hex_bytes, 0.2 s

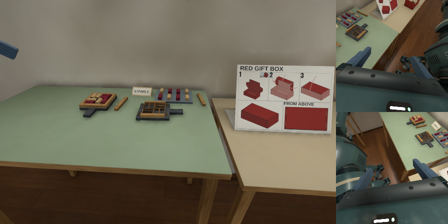R 254 37 163, -74 62 26, 26 -10 96, 110. L -254 51 228, 74 61 28, 33 3 -94, 110. Base. Head -7 31. Camera 1252, 0 52 86, 100 0 0

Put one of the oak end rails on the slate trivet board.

8008008008008008000008008008008008008000008A180C715800800
